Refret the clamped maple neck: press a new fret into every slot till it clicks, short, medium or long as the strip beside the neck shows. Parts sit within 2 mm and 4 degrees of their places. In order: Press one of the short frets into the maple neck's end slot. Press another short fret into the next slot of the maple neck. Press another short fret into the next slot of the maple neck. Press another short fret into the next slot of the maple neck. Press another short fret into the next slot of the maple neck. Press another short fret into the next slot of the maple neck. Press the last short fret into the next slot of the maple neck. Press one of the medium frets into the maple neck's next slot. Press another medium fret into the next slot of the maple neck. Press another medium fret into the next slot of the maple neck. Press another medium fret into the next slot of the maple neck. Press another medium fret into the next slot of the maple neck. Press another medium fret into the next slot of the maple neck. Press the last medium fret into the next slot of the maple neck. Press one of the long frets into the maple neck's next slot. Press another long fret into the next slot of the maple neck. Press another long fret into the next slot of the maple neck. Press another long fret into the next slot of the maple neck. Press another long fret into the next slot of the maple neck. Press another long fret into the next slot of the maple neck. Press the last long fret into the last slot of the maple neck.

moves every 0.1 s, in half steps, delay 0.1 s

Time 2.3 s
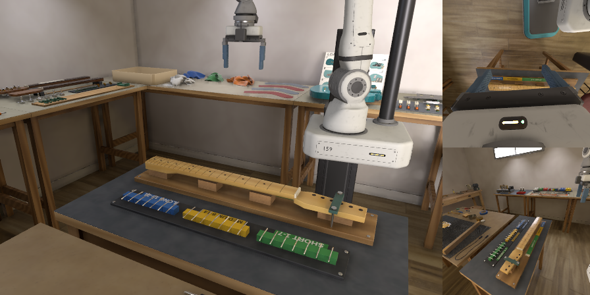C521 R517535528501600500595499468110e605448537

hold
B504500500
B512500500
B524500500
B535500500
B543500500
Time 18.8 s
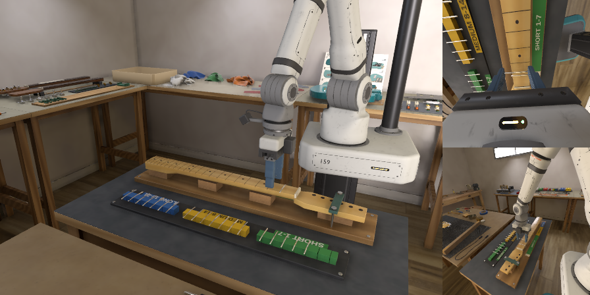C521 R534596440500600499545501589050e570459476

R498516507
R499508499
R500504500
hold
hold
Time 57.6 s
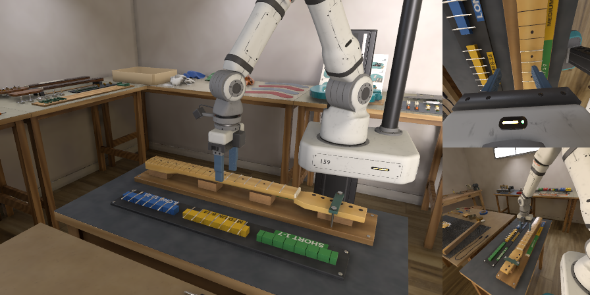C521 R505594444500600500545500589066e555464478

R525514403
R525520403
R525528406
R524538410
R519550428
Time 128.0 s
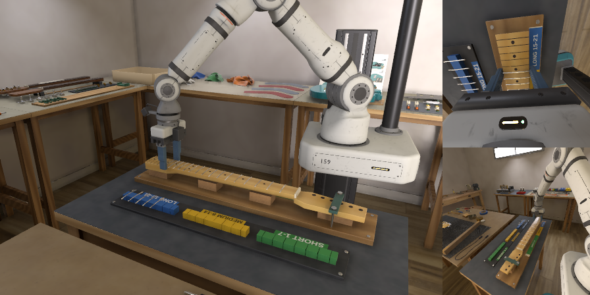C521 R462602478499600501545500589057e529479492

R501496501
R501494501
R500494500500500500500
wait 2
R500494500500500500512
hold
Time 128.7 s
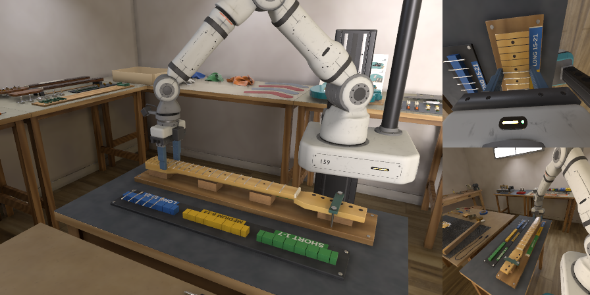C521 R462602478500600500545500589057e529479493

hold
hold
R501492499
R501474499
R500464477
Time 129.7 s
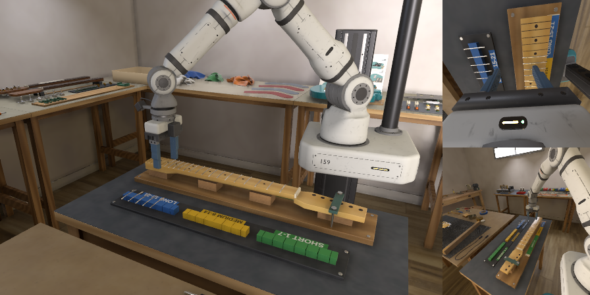C521 R461595463500600501545499589069e531479486

R493528398
R496542404
R495554424
R498560452
R497554480
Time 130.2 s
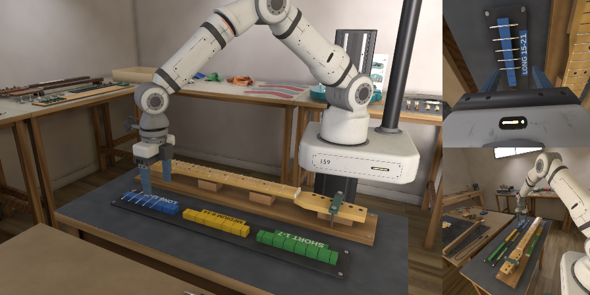C521 R460603439500600501545499589069e527489472

R500536494
R501520499
R500510500
hold
hold
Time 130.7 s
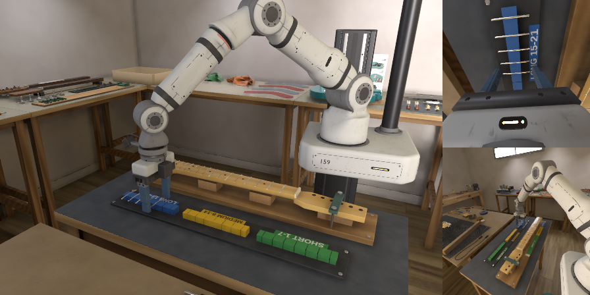C521 R460611436500600501545499589069e525495469

hold
hold
hold
R500500500500500500480
hold
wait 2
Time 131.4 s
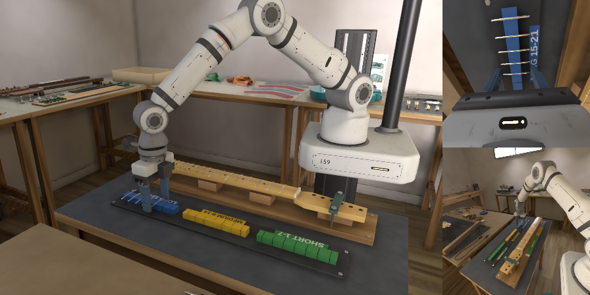C521 R459611436500600501545499589058e525495469

hold
hold
R501490501
R501476501
R500456514
R499442537501500499500
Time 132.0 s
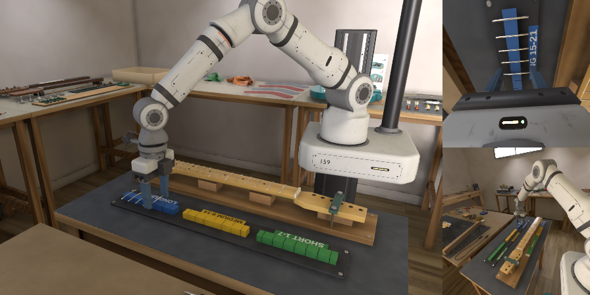C521 R459608436500600501545500589057e525494470

R498440564504500499500
R496450585506500497500
R496466596506500497500
R494476603506500497500
R496486605506500497500
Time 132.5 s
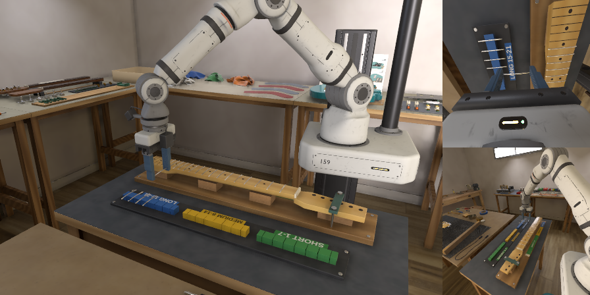C521 R459597454502600504545496589057e528484479

R496494605506500497500
R494502595506500497500
R496512582506500497500
R498520555506500497500
R498522527
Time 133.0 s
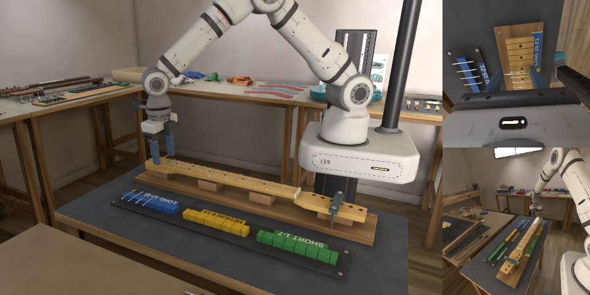C521 R458597477504600508545491589057e528481490

R500516506
R500508500
hold
hold
hold
R500502503499500501500
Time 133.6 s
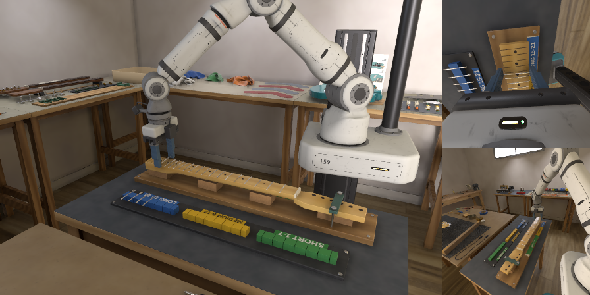C521 R458600479504600509545490589057e526483491

R503502506494500503500
R503504506489500505500
R500504503486500508500
R500508500489500505500
R501510499
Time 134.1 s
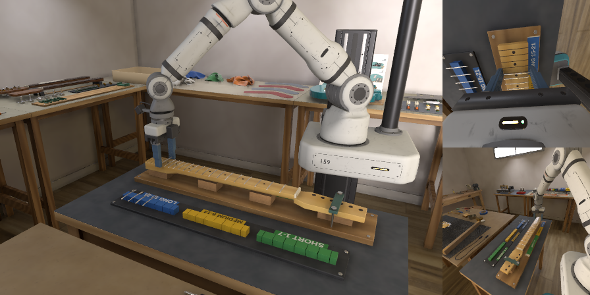C521 R458600480501600503545497589057e527481493

R501514499
R500516500
R500518500
R500516500
R500506500
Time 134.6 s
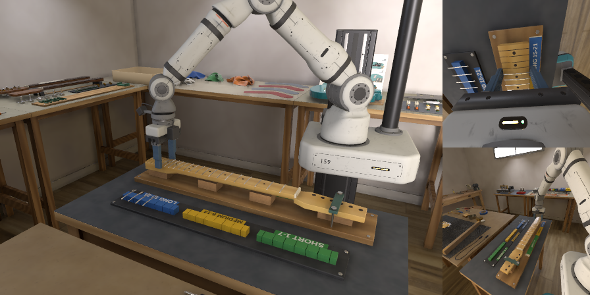C521 R458602480500600500545500589057e527481494

R501498501
R500494500
hold
hold
R500494500500500500512
hold
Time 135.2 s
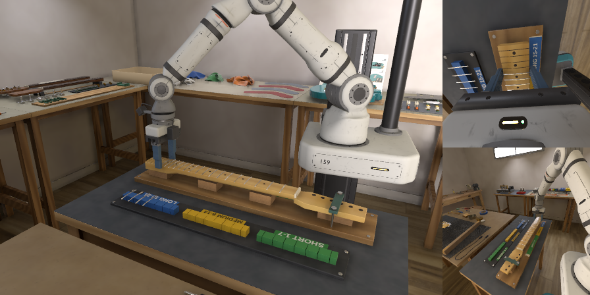C521 R458602480500600500545500589057e527481494

hold
R501498501
R500498500
R501482499
R500466492
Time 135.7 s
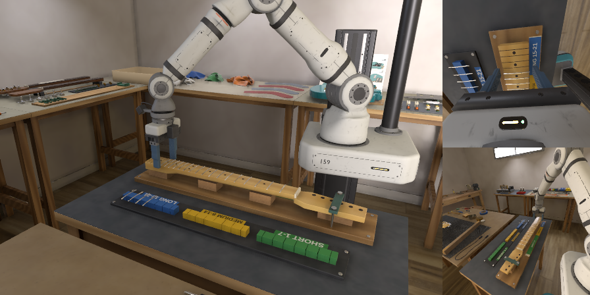C521 R458601480500600500545500589069e527481494

R498464460
R494474425
R492490399
R490502395
R492512397
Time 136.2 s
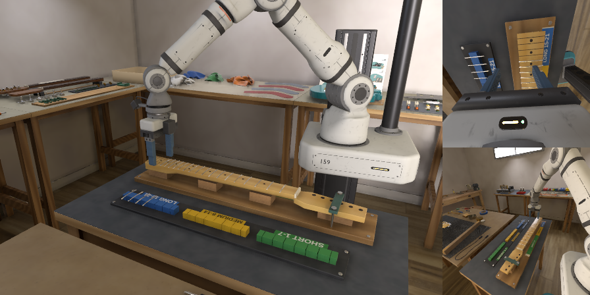C521 R457594467500600500545500589069e529480488

R492522399
R493534404
R493548412
R494558439
R496560465
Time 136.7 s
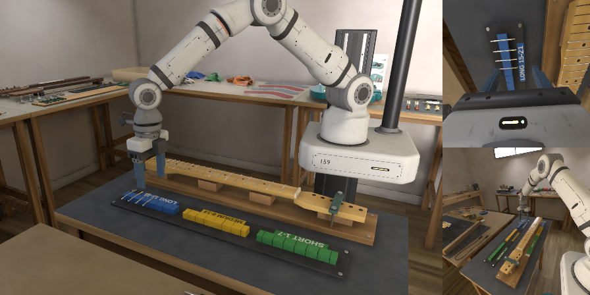C521 R455601443500600501545499589069e525490475

R499546490
R500528497
R500512500
R500506500
hold
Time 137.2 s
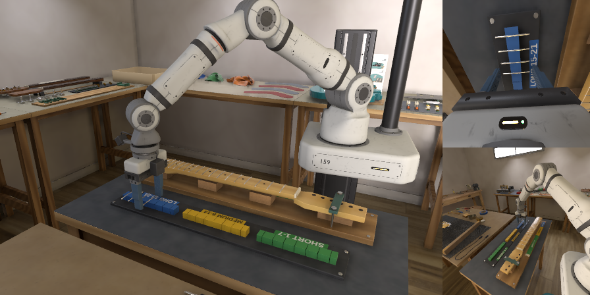C521 R454611439500600500545500589069e522497471

hold
hold
R501498501500500500480
hold
R500500500
hold
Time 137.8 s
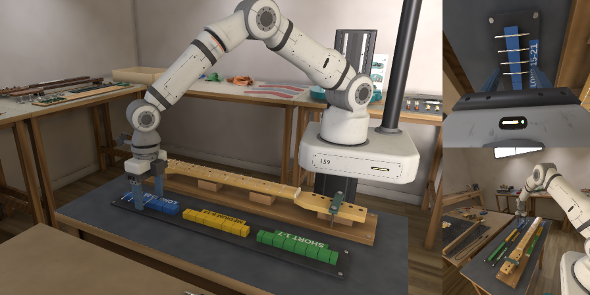C521 R454611439500600500545500589069e522497471

hold
R500500500
R500492500
R500476503
R501458516501500499490
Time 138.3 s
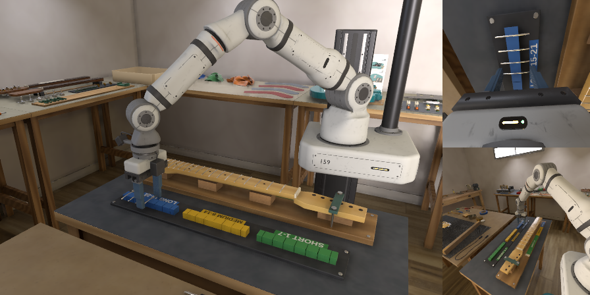C521 R454610439500600500545500589057e522497471

R501442538
R499440562504500499500
R500450581506500497500
R503466592506500497500
R500476598506500497500
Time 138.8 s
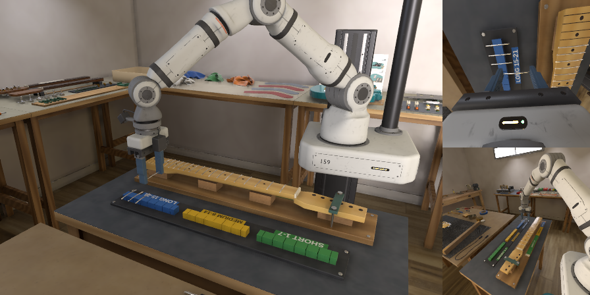C521 R454598452501600503545497589057e526488478

R500484600506500497500
R500494600506500497500
R502504593506500497500
R502514579506500497500
R501520555506500497500
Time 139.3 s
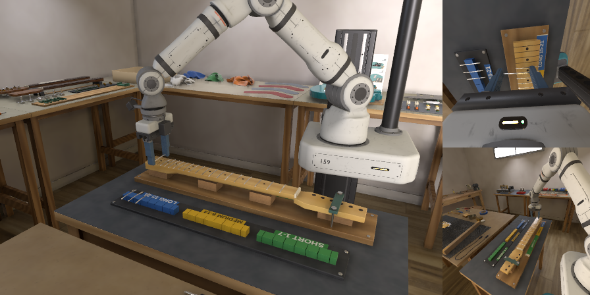C521 R455596476504600507545492589057e526483489

R500520528
R498516507
R500510500
hold
hold
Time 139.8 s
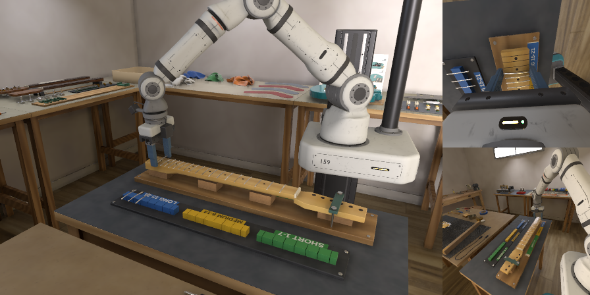C521 R455600481505600509545490589057e524484492

hold
R501500501499500501500
R503502506496500504500
R503504506489500505500
R501506501484500507500
R500508500489500505500
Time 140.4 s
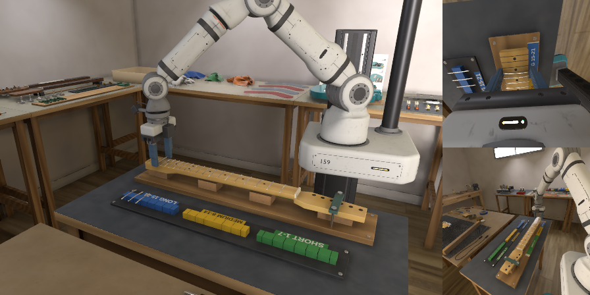C521 R455600481502600504545496589057e525483493

R501508499
R501512499
R500518500
hold
R500516500
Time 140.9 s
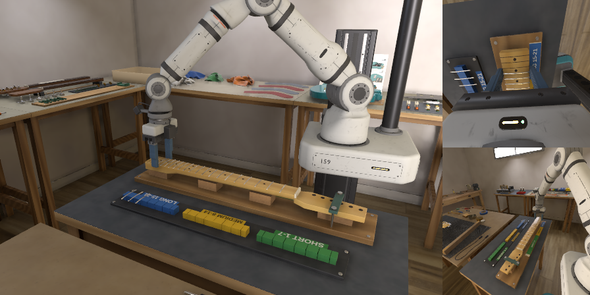C521 R455601481499600500545500589057e525483494

R500508500
R500500500
R500496500
hold
R500494500
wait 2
R500494500500500500512
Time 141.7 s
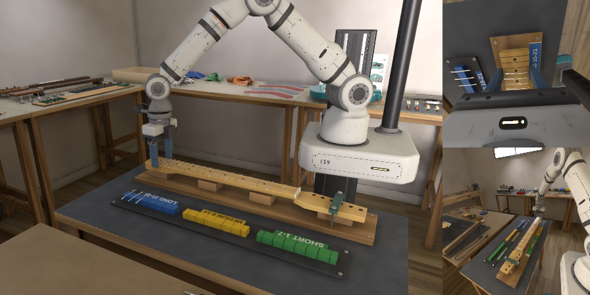C521 R455601481500600500545500589057e526483494

hold
hold
hold
R501492499
R501474499
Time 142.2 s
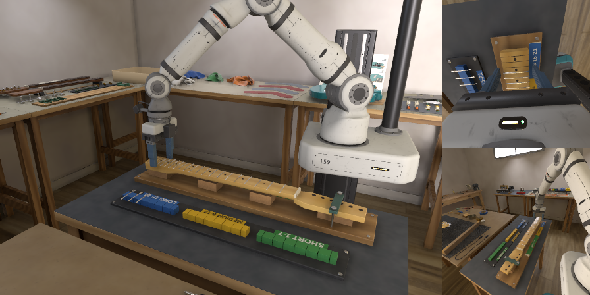C521 R455601481500600500545500589069e526482494

R497464477
R492470443
R487484412
R486496399
R486506399
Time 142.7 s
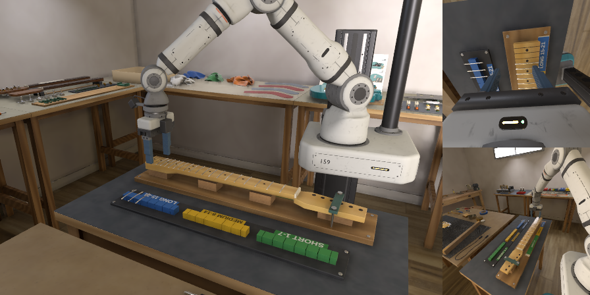C521 R454595472500600500545500589069e527481490

R484516401
R484530404
R486542411
R490554429
R492560455
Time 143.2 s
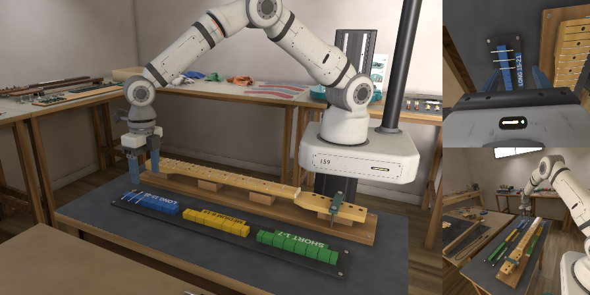C521 R450600448500600501545499589069e523492477

R496554479
R499536493
R501520499
hold
R500504500
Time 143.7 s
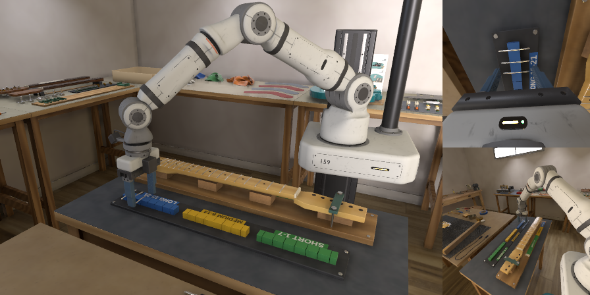C521 R449611441500600501545500589069e520500473

hold
hold
hold
R501498501500500500480
hold
hold
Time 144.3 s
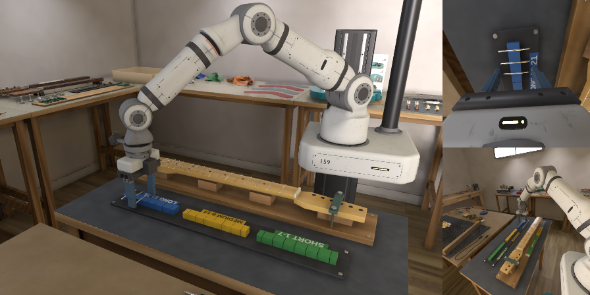C521 R449611441500600500545500589062e520500472

hold
R500498500
R499484501
R500468506
R502448525501500499500
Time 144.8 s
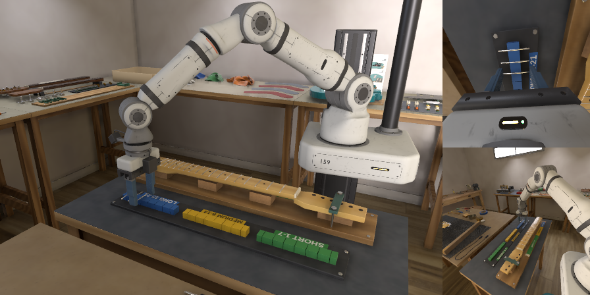C521 R449610441500600500545500589057e520500473

R505440548503500497500
R505444571506500497500
R506458586506500497500
R507472593506500497500
R507480596506500497500
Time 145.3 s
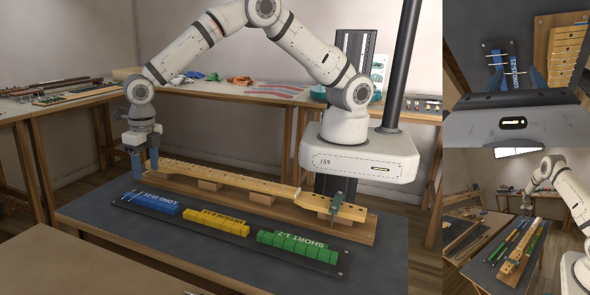C521 R450597456501600503545496589057e523490480

R507490596506500497500
R506498592506500497500
R506510584506500497500
R505516568506500497500
R504520541
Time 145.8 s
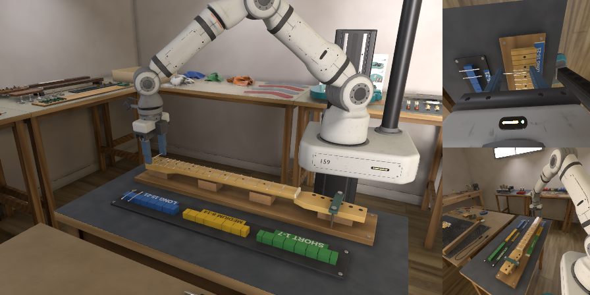C521 R452597479504600508545492589057e524485490

R501518516
R500512503
R500506500
hold
hold
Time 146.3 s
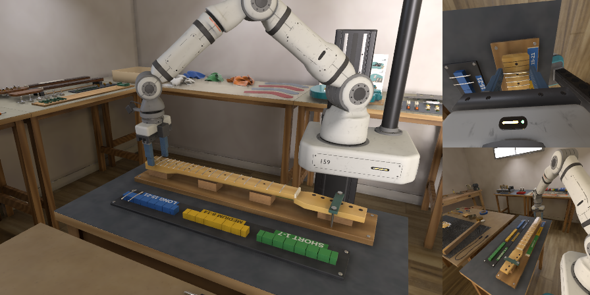C521 R452600482504600509545490589057e523486492

hold
R500502503499500501500
R503502506496500501500
R503504506489500505500
R501506501486500508500
R500508500489500505500
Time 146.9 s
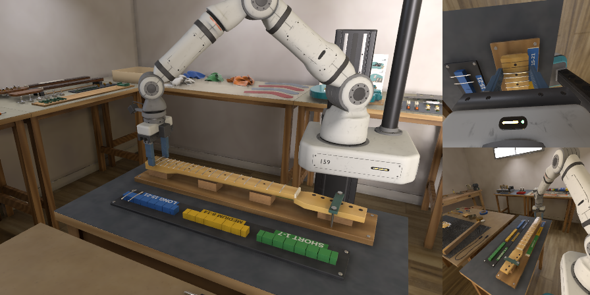C521 R452601483502600503545496589057e524485494

R501510499
R500514500
R500518500
R500520500
hold
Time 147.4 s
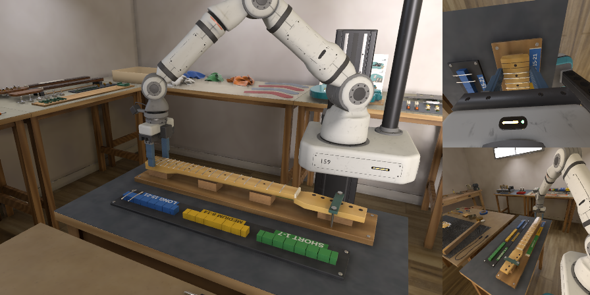C521 R452602483500600500545500589057e524484495

R500508500
R500498500
R500496500
R500494500
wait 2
R500494500500500500512
hold
